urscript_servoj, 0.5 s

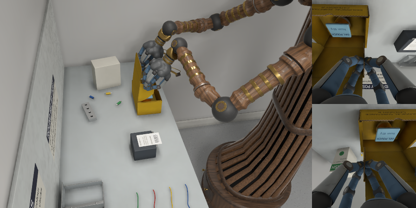R joints 50 51 -84 103 34 -74 -12, 795 -166 198, 53 14 -83, 40 83 40, 3, tips 0 -11 179, 12 1 179, 0 12 179, -12 0 178. L joints 24 46 -78 101 14 -99 29, 748 20 198, 53 14 -83, -75 53 -39, 4, tips 0 12 178, 12 0 178, 0 -12 178, -12 1 178. Torso joints 471. Base. Camera 695 1207 1100, 0 -76 -65, -100 -4 5
servoj([0.8686, 0.8834, -1.4625, 1.8040, 0.6007, -1.2983, -0.2064]) # right
rq_move(250) # right
set_thumb([0.000, -0.011, 0.179]) # right
set_index([0.012, 0.001, 0.179]) # right
set_middle([0.000, 0.012, 0.179]) # right
set_ring([-0.012, 0.000, 0.178]) # right
servoj([0.4168, 0.8110, -1.3586, 1.7650, 0.2412, -1.7203, 0.5033]) # left
rq_move(249) # left
set_thumb([0.000, 0.012, 0.178]) # left
set_index([0.012, 0.000, 0.178]) # left
set_middle([0.000, -0.012, 0.178]) # left
set_ring([-0.012, 0.001, 0.178]) # left
set_torso([0.471])
set_base([0.000, 0.000, 0.0000])

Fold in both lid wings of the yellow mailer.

servoj([1.2126, 0.6590, -1.7254, 1.9453, 0.2104, -0.9419, -0.2073]) # right
rq_move(255) # right
set_thumb([0.001, 0.003, 0.171]) # right
set_index([-0.007, -0.004, 0.168]) # right
set_middle([-0.002, -0.006, 0.168]) # right
set_ring([0.005, 0.000, 0.168]) # right
servoj([0.4900, 0.7278, -1.6421, 1.8305, -0.2042, -1.6606, 0.6773]) # left
rq_move(255) # left
set_thumb([0.001, 0.000, 0.171]) # left
set_index([-0.004, 0.002, 0.168]) # left
set_middle([-0.002, 0.004, 0.168]) # left
set_ring([0.003, -0.001, 0.169]) # left
